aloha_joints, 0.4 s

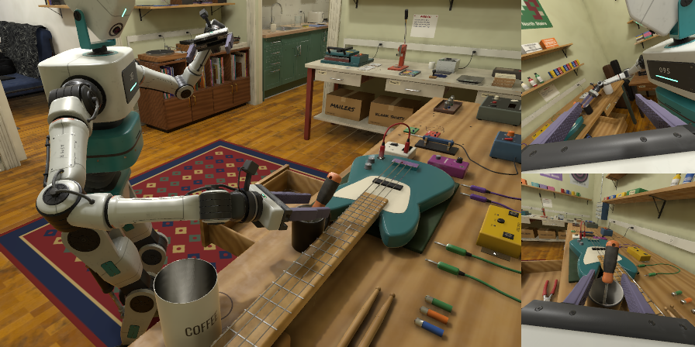R joints 10 65 -5 81 -61 33 -58, 620 -480 241, 89 35 -29, 37 -93 1, 62. L joints 55 38 -10 103 -53 89 -46, 389 109 501, -14 -97 -21, -95 19 -24, 128. Torso joints 370. Camera 403 -1170 696, 11 88 -46, 99 -13 -1
[0.952, 0.667, -0.178, 1.803, -0.924, 1.546, -0.810, 1.00, 0.180, 1.130, -0.082, 1.415, -1.072, 0.581, -1.020, 0.48, 0.370]

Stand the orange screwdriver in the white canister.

[0.952, 0.666, -0.178, 1.802, -0.924, 1.547, -0.811, 1.00, 0.514, 1.268, -0.379, 1.427, -1.309, 0.733, -0.637, 0.50, 0.370]
